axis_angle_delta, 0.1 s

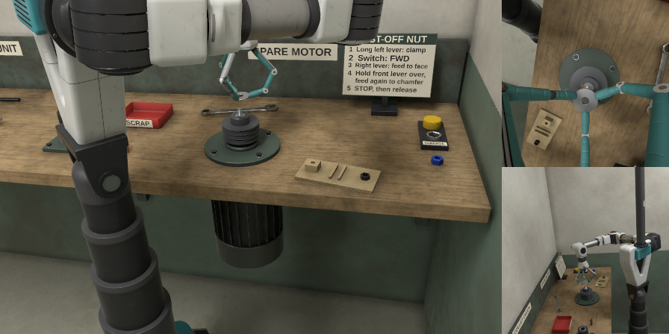R 401 120 120, -7 -1 -100, 87 50 -6, 34, tips 0 -22 165, 20 13 165, -21 12 166. Base. Camera -168 -813 598, 46 73 -51, 83 -56 -6

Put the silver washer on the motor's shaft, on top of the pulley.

position: -0.3 0.7 -1.8; rotation: -0.54 0.77 0.34 2.0; gripper: 2.0; thumb: 0.0 1.4 -0.7; index: -2.1 -0.8 -1.1; middle: 2.0 -1.1 -1.0
base: 0.0 0.0 0.0
